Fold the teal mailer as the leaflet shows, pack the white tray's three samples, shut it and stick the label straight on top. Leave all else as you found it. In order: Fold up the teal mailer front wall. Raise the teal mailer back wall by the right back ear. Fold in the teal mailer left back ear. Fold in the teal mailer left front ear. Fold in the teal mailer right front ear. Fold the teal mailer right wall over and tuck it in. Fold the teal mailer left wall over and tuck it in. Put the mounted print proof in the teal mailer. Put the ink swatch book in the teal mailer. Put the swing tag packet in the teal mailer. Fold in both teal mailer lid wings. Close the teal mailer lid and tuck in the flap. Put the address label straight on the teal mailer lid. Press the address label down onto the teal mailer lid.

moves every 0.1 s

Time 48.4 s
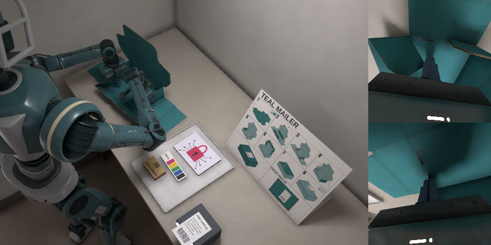C554 R455800499525595521437499578002e464749418 L414800530503600497577500564000e341747502

L511460515501500503540
L500454512502499502540
L491458512502500502540
L480473516501500501540
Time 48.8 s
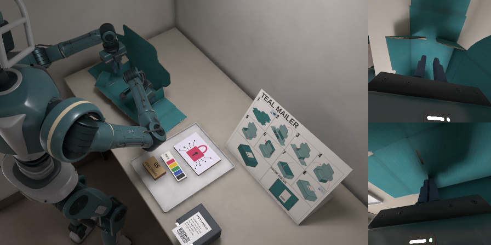C554 R455800499525595521437499578002e464749418 L413782535500600499576500564024e345739507

L473490520501500500535
L480500514
L493501505
hold
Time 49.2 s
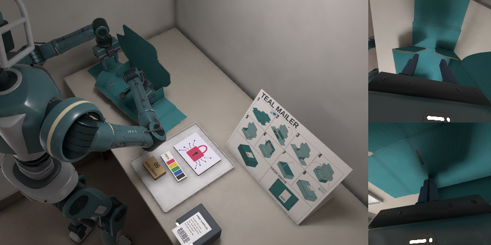C554 R455800499525595521437499578002e464749418 L406781540500600500576500565054e338739509

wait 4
L501501500
hold
hold
hold
